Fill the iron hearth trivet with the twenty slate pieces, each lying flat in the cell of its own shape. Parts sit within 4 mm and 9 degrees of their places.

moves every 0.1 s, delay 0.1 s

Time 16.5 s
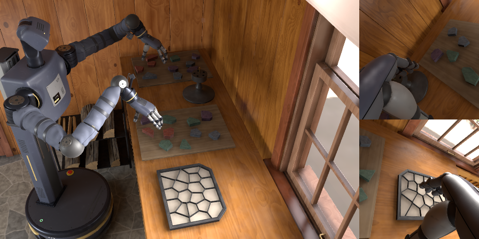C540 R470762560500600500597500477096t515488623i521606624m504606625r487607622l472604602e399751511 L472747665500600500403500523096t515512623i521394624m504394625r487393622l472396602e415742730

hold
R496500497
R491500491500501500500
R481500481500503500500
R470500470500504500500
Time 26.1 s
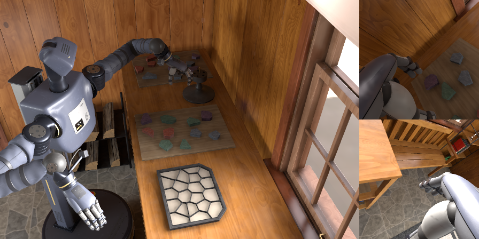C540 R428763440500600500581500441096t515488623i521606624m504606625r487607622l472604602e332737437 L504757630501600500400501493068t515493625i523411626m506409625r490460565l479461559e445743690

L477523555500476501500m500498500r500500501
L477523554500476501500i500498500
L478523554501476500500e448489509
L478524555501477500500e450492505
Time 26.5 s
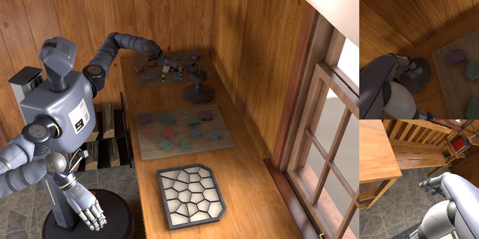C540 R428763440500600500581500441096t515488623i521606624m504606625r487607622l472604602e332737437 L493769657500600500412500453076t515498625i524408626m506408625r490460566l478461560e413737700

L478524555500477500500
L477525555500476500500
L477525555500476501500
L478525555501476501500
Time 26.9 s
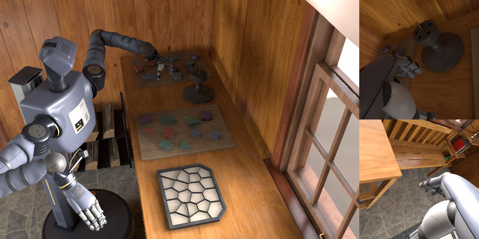C540 R428763440500600500581500441096t515488623i521606624m504606625r487607622l472604602e332737437 L483780681500600499434500425076t515498625i524408626m506408625r490460566l478461560e394732700

L478525555501476500500e476496496
L478525555501476500500e480499497
L477526555500476500500
L477526555500476500500
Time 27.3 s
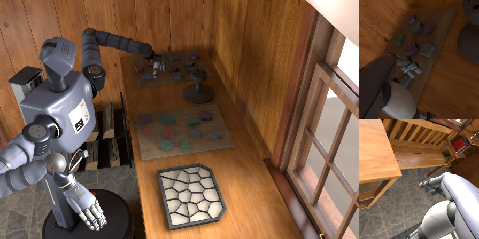C540 R428763440500600500581500441096t515488623i521606624m504606625r487607622l472604602e332737437 L473791705500600499465500406076t515498625i524408626m506408625r490460566l478461560e385731699

L478526555501476500500
L478527554501476500500
L478528554501476500500e505506502
L479527553500477500500e508509503
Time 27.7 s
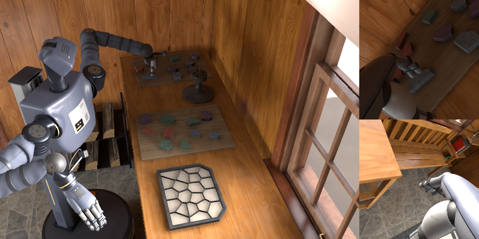C540 R428763440500600500581500441096t515488623i521606624m504606625r487607622l472604602e332737437 L464803729500600500501500400076t515498625i524408626m506408625r490460566l478461560e385732699

L481524547500480500500e511508503
L485520538501484500500e511508503
L490514525501489501500e511507503
L494508515500493500500e508504502
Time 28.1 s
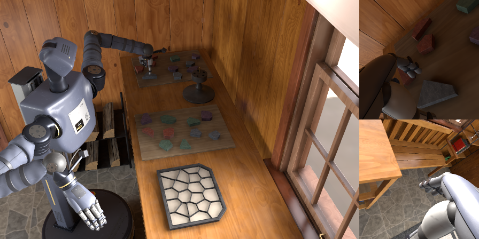C540 R428763440500600500581500441096t515488623i521606624m504606625r487607622l472604602e332737437 L457812746500600500525500403076t515498625i524408626m506408625r490460566l478461560e390735700

L498504506500497500500e505502501
L499501501e501500500
hold
hold
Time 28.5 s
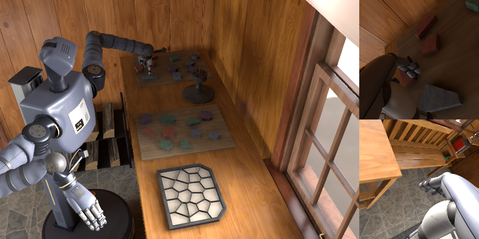C540 R428763440500600500581500441096t515488623i521606624m504606625r487607622l472604602e332737437 L456813748500600500528500404076t515498625i524408626m506408625r490460566l478461560e391736700

L501506499500499500500t500498500i500503500m500504500
L502513498t500497500i500504500m500505500
L502516498m500505500
L501516499t500497500i500504500m500505500
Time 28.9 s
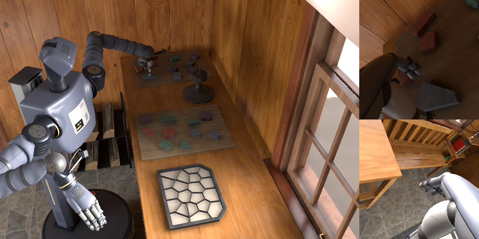C540 R428763440500600500581500441096t515488623i521606624m504606625r487607622l472604602e332737437 L457818747500600500529500404069t515496625i524411626m506412625r490460566l478461560e393737701

L500512500t500497500i500504500m500505500
L500508500t500497500i500504500m500505500
L500504499t500497500i500504500m500505500
Lt500497500i500504500m500505500
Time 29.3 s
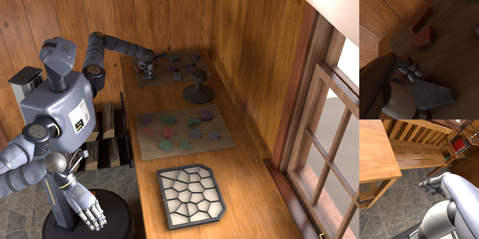C540 R428763440500600500581500441096t515488623i521606624m504606625r487607622l472604602e332737437 L457822747500600500529500404060t515493625i524416626m506418625r490460566l478461560e394737701

L500500500t500497500i500504500m500505500
Lt500497500i500505500m501505500
Lt500496500i500505500m501500500
Lt500496500i500505500
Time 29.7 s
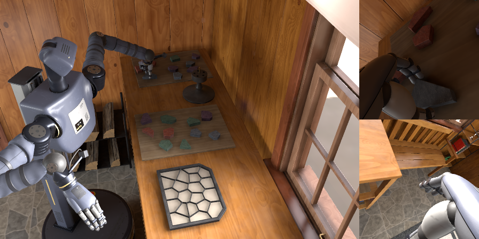C540 R428763440500600500581500441096t515488623i521606624m504606625r487607622l472604602e332737437 L457822747500600500529500404052t515489625i523422626m507423626r490460566l478461560e394737701

Lt500501500i500506500m500498500
Lt500499500i500501500m500502500
Lt500493499i500502499m500505499r500500499l501500499
Lt501487499i500504499m500507499r500500497l501500497
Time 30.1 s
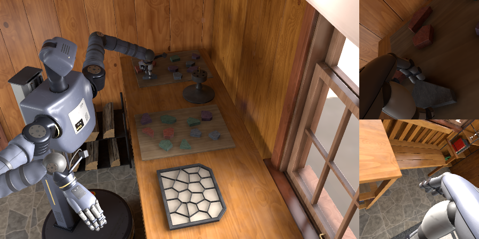C540 R428763440500600500581500441096t515488623i521606624m504606625r487607622l472604602e332737437 L457822747500600500529500404050t515489625i524425626m507423625r490460566l479461560e394737701

Lt501486498i499505499
Lt501486498i499507499m500508498r500500497l501500497
Li499508499r500500497
Lr500500497l501500498
Lr500500497l500500498
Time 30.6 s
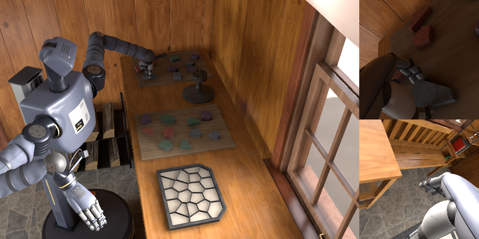C540 R428763440500600500581500441096t515488623i521606624m504606625r487607622l472604602e332737437 L457822747500600500529500404047t515487624i524426625m506424625r490460561l479461556e395737701

L500498500
L500490500t500486499r500499497l500500498
L500481498501500500500
L503478492501503500500
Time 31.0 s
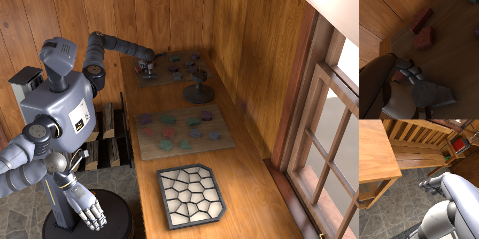C540 R429763440500600500581500441096t515488623i521606624m504606625r487607622l472604602e332737437 L457819747500600500529500404047t515487624i524426625m506424625r490460558l479461553e394737701

L507478483500507500500t501485498r500499499l500499499
L515485467500514500500
L522493453500520500500e494498499
L526497444500524500500r499499499l500499499e498501500
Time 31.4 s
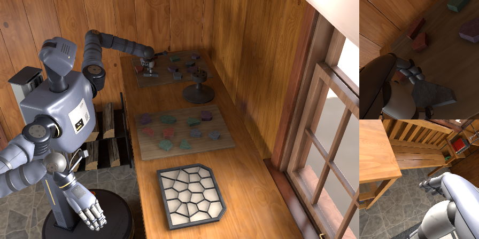C540 R428763440500600500581500441096t515488623i521606624m504606625r487607622l472604602e332737437 L463811734500600501509501400047t515487624i524426625m506424625r491459557l479460552e390734700

L528498441499526500500
L527498439499526500500
L526498439500526500500r500498499l500499499
L526498439500527500500
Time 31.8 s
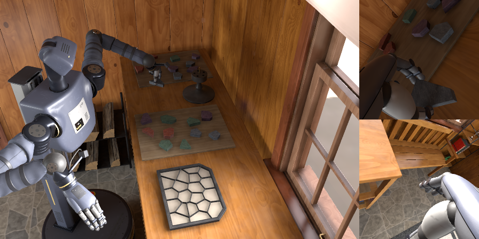C540 R428763440500600500581500441096t515488623i521606624m504606625r487607622l472604602e332736437 L475811708500600501470501405047t515487624i524426625m506424625r490458556l478458551e393734700

L525499439499527500500e517504502
L523499439499526500500e520508502
L521499439499526500500
L520498438500526500500
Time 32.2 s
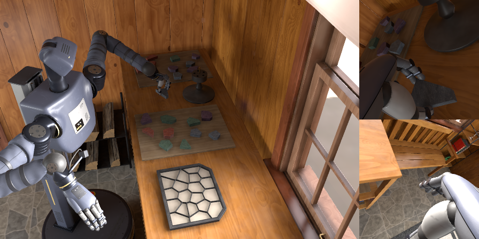C540 R428763440500600500581500441096t515488623i521606624m504606625r487607622l472604602e332737437 L485810681500600501435501424047t515487624i524426625m506424625r490457556l478458551e402736701

L519499438500526500500
L518500437499526500500
L516500437499526500500
L514499437500526500500
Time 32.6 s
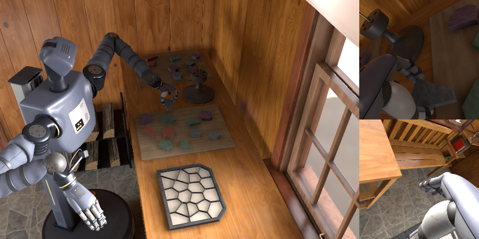C540 R428763440500600500581500441096t515488623i521606624m504606625r487607622l472604602e332737437 L492810656500600501413500451047t515487624i524426625m506424625r490457556l478458551e414738701

L511500437500527500500
L510500437499527500500
L509500436499526500500
L507500436499526500500
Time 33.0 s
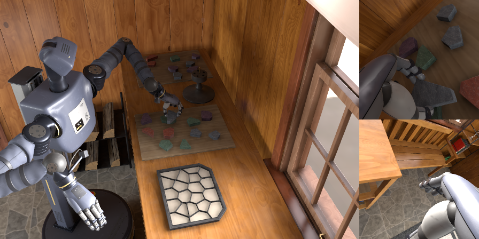C540 R428763440500600500581500441096t515488623i521606624m504606625r487607622l472604602e332737437 L497810625500600501400500494047t515487624i524426625m506424625r490457556l478458551e436745694

L506501436500526500500
L504501435500526500500t502486499e543511474
L502501434499526500500e542508470
L502500435499526500500
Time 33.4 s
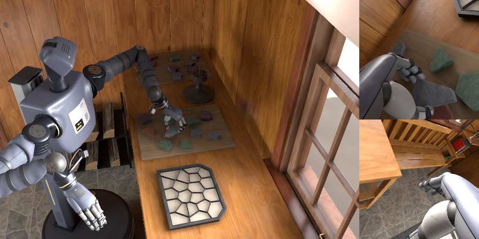C540 R428763440500600500581500441096t515488623i521606624m504606625r487607622l472604602e332737437 L499811600500600501404500529047t516487625i524426625m506424625r490457556l478458551e450750686

L500501435500526500500
L499501434500526500500
L498501434499526500500e533506456
L497502434499526500500e530503454
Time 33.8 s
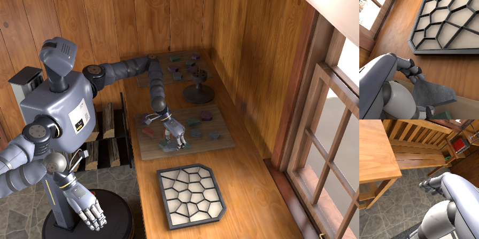C540 R429763440500600500581500441096t515488623i521606624m504606625r487607622l472604602e332737437 L498812568500600501426499567047t516487625i524426625m506424625r490457556l478458551e471755664

L497503436499526500500e527501450
L497502444500522500500
L497502455500518500500
L498502469499512500500
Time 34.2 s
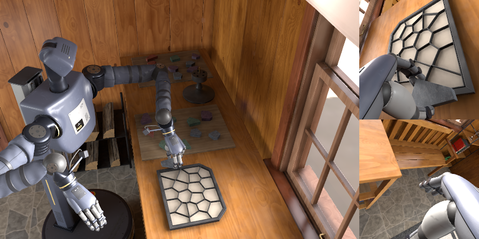C540 R428763440500600500581500441096t515488623i521606624m504606625r487607622l472604602e332737437 L497813545500600501450499587047t516487625i524426625m506424625r490457556l478458551e479755648

L499501482499507500500
L500500493499503500500t500486498i498507499m500507499
hold
hold
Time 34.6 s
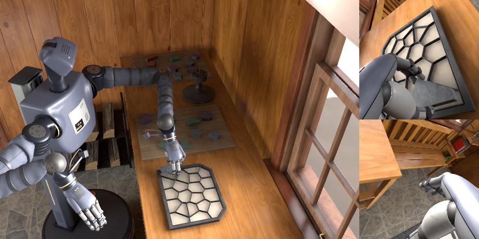C540 R428763440500600500581500441096t515488623i521606624m504606625r487607622l472604602e332737437 L497814538500600500459500591047t516487625i524426626m506424625r490457556l478458551e482756640

hold
L499505500500501500500
L499511499
L499513500500501500500
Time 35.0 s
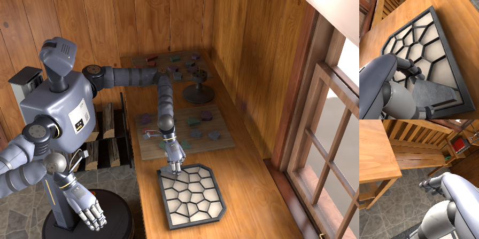C540 R428763440500600500581500441096t515488623i521606624m504606625r487607622l472604602e332737437 L496816538500600500460500592047t516487625i523426626m506424626r490457556l478458551e482756640

L500511500
L500508500
L500505500
Lt499486498
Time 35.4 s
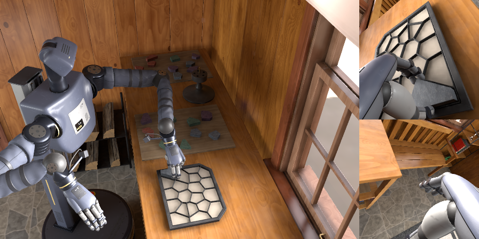C540 R428763440500600500581500441096t515488623i521606624m504606625r487607622l472604602e332737437 L496820538500600500460500592047t516487625i523426626m506424626r490457556l478458551e481759639

hold
hold
L499500501t500493499i500504499m500503499
Lt501500500i500499500m500501500
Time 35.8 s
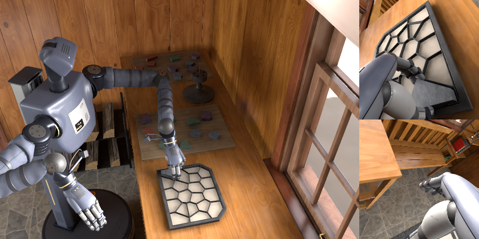C540 R428763440500600500581500441096t515488623i521606624m504606625r487607622l472604602e332737437 L497820538500600500460500592047t515487625i523426626m506424626r490457556l478458551e481759639

L500500500t501501500i500498500m500499500
L500499500t500502500i500497500m500497500
L500498500t500503500i500496500m500496500
L500496500t500507500i500490500m500491500r500501502l500501501
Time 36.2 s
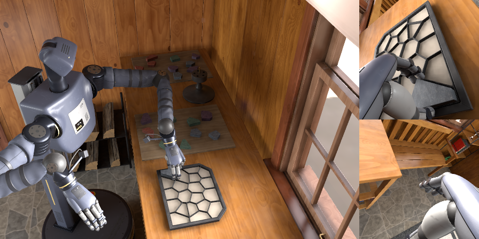C540 R428763440500600500581500441096t515488623i521606624m504606625r487607622l472604602e332737437 L496820538500600500460500592053t516490625i524422625m506421626r490457556l478458551e481759639

L500491500t500510500i500487500m500488500r500504504l501503503
L500485502t500506500r500501505l500501504
L498482508500499500500r500501503l500501503
L495482517501497500500r500499504l501501505e497488517
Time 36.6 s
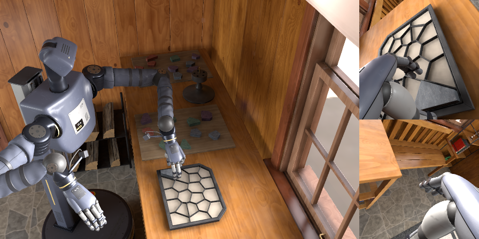C540 R428763440500600500581500441096t515488623i521606624m504606625r487607622l472604602e332737437 L496815539500600500460500592074t515498625i524409626m506409626r490459561l478460554e481757641

L491487533500493500500e491489530
L488494548500490500500r500499503l501500504
L486497558500488501500r500500502l500500502
L485498561500487501500
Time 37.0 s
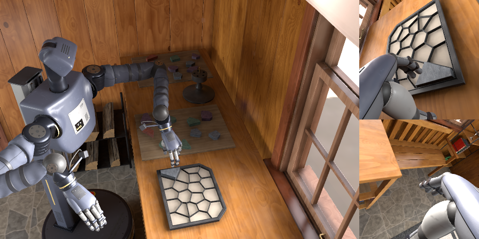C540 R428763440500600500581500441096t515488623i521606624m504606625r487607622l472604602e332737437 L492811558500600500447500585074t515498625i524409626m506409626r490458564l479461559e474754659

L485498561500487500500r500501501
L485498561501487500500
L484499561501487500500r500501501
L484499561500487501500
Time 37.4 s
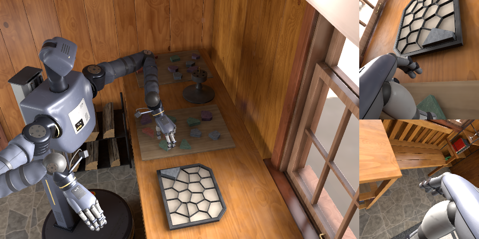C540 R428763440500600500581500441096t515488623i521606624m504606625r487607622l472604602e332737437 L485810585501600500432500573074t515498625i524409626m506409626r490459566l478461560e455751682

L485499562500487501500
L485499562501487500500
L485499561501487500500
L486500561500487501500e427482520
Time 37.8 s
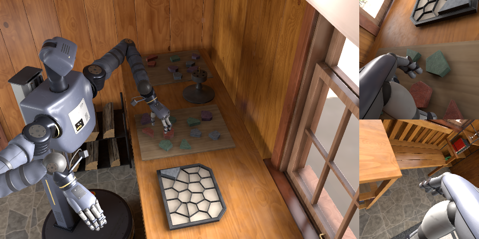C540 R428763440500600500581500441096t515488623i521606624m504606625r487607622l472604602e332737437 L479810612501600500418500558074t515498625i524409626m506409626r490460566l478461560e427742698

L486500562500487501500
L485499562500487500500
L483500561501487500500
L484500561501487500500e440476491
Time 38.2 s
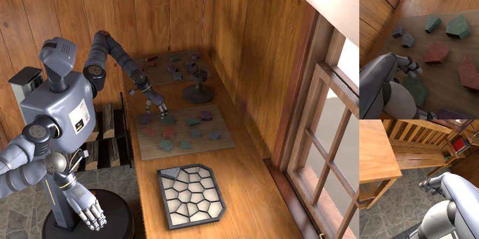C540 R428763440500600500581500441096t515488623i521606624m504606625r487607622l472604602e333738437 L472810639500600500409500541074t515498625i524409626m506409626r490460566l478461560e395733700

L485500562500487500500e450476486
L485500562500487500500e460473484
L485501562500487500500e471471484
L485500561500487500500e483471484
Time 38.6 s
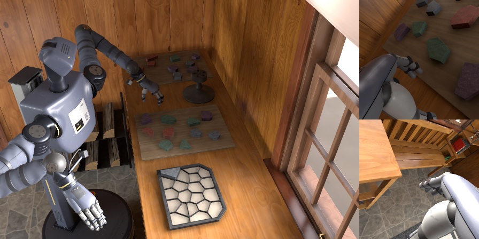C540 R428763440500600500581500441096t515488623i521606624m504606625r487607622l472604602e332737437 L465810666500600500402501522074t515498625i524409626m506409626r490460566l478461560e376721694

L485500561501487501500e488476487
L486500562501487500500e485492491
L485501562500487500500e478509494
L484501562500487500500e477520496
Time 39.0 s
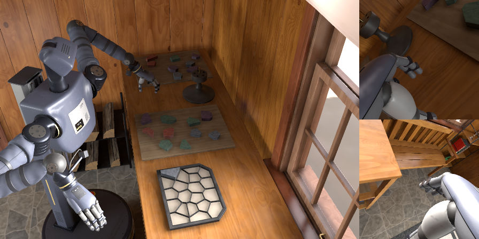C540 R429763440500600500581500441096t515488623i521606624m504606625r487607622l472604602e332737437 L460810689500600500400500505074t515498625i524409626m506409626r490460566l478461560e372715690

L484501561500487500500e480522497
L485501561500487500500e486522499
L485501561501487500500
L485502561501487500500
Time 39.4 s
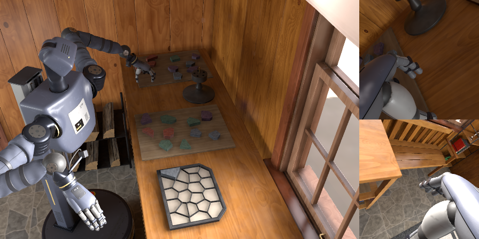C540 R428763440500600500581500441096t515488623i521606624m504606625r487607622l472604602e332737437 L452810720501600500402501482074t515498625i524409626m506409626r490460566l478461560e362728689

L485502561500487501500
L485502561500487501500
L486502561501487500500
L486503560501487500500
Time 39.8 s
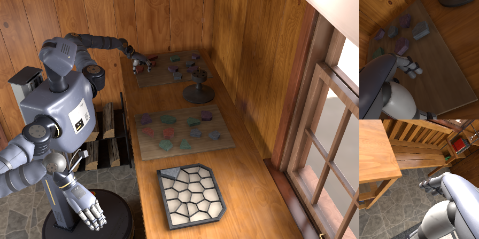C540 R428763440500600500581500441096t515488623i521606624m504606625r487607622l472604602e332737437 L446811746500600499407500463074t515498625i524409626m506409626r490460566l478461560e365736692

L487503553501488500500
L490502542501491500500
L493502529501494500500
L496502517501496500500
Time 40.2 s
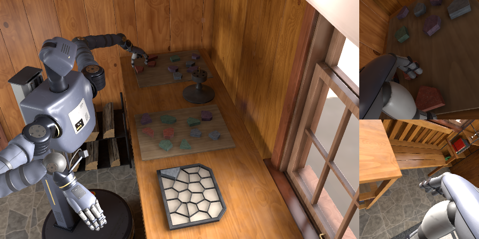C540 R428763440500600500581500441096t515488623i521606624m504606625r487607622l472604602e332737437 L441813765501600500413500451074t515498625i524409626m506409626r490460566l478461560e372743695

L498500508
hold
hold
hold
L501507498t500496500i500504500m500505500
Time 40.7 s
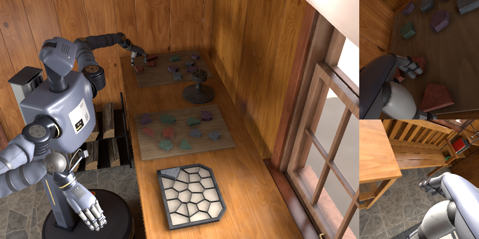C540 R428763440500600500581500441096t515488623i521606624m504606625r487607622l472604602e332737437 L441813767501600500414501449074t515498625i524409626m506409626r490460566l478461560e373744696

L502514496
L502517496t500496500i500504500m500505500
L502516497500500501500t499496500i500505500m500505500
L501513499t499496500m500505500
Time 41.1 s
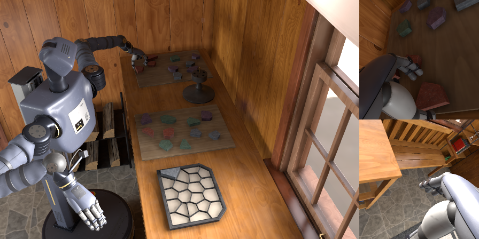C540 R428763440500600500581500441096t515488623i521606624m504606625r487607622l472604602e332737437 L441818766500600500414501449065t516494625i524414625m506415626r490460566l478461560e373746696

L500509500t500496500i500505500m500505500
Lt500496500i500505500m500506500
Lt500496500i500505500m500506500
Lt500496500i500505500m500506500
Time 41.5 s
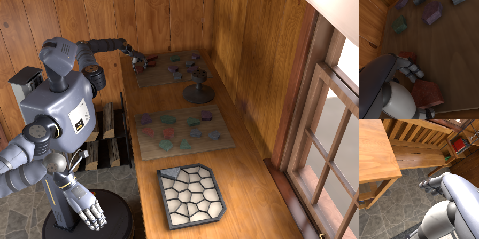C540 R428763440500600500581500441096t515488623i521606624m504606625r487607622l472604602e332737437 L441822766500600500414500449053t515489625i524420626m506421626r490460566l478461560e374748696

Lt500496500i500505500m500506500
Lt500501500i500505500m500501500
Lt500501500i500505500
L500500500t500497500i500501500m500503499
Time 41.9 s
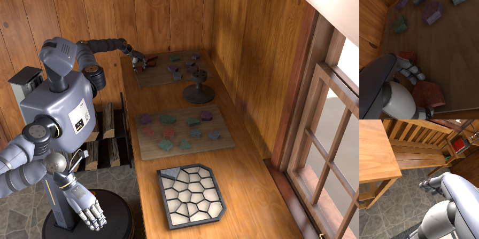C540 R428763440500600500581500441096t515488623i521606624m504606625r487607622l472604602e332737437 L441821766500600500414500449048t515488625i524426626m506425626r490460566l478461560e374748696

Lt501490499i499502499m500506498r500500498l501500499
Lt501485498i499504499m500507498r500500497l501500497
Lt501485498i499505499r500500497
L500498500i499507499m500508498r500500497l501500497
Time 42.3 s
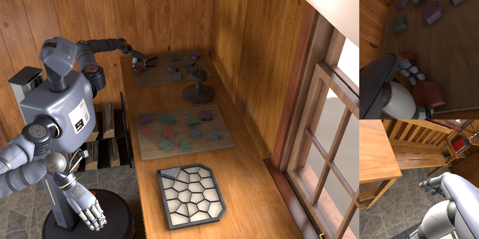C540 R428763440500600500581500441096t515488623i521606624m504606625r487607622l472604602e332737437 L441822766500600500414500449044t516486624i524426625m506427625r490460563l479461557e374748696

L500490500t500486498r500500497e499491500
L501482499r500500497l501500498e498484500
L503478492r500500497l500500498
L508478483
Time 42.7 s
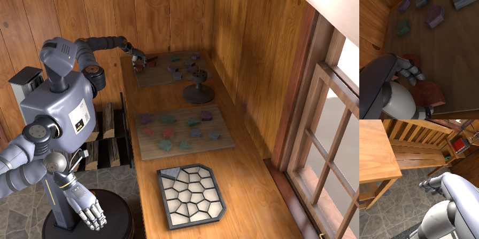C540 R428763440500600500581500441096t515488623i521606624m504606625r487607622l472604602e332737437 L442815765500600500414500449044t515486624i524426625m506427625r490460560l479461554e373742696

L514485469r500499497l500499498
L520493456
L525496447500501500500
L526497445r499499499l500499499
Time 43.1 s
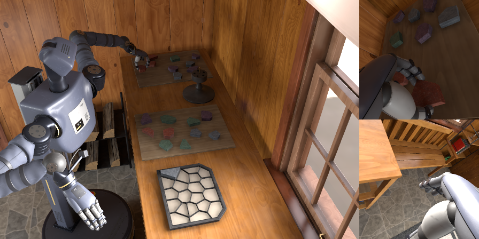C540 R428763440500600500581500441096t515488623i521606624m504606625r487607622l472604602e332737437 L448811750500600501414500449044t515486624i524426625m506427625r491459557l479460552e371732694

L521498452499501499500
L516499462499501499500e522467496
L514499469r500499499l500499499e522474496
L514500467499501500500e508490498
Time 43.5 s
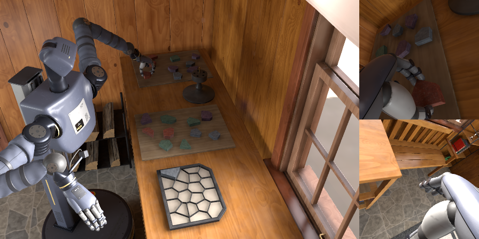C540 R428763440500600500581500441096t515488623i521606624m504606625r487607622l472604602e332737437 L457811731500600501413500451044t515486624i524426625m506427625r490458557l479459552e379713692

L516500461e488513502
L517498458
L519498454500500500500
L521499447500501500500
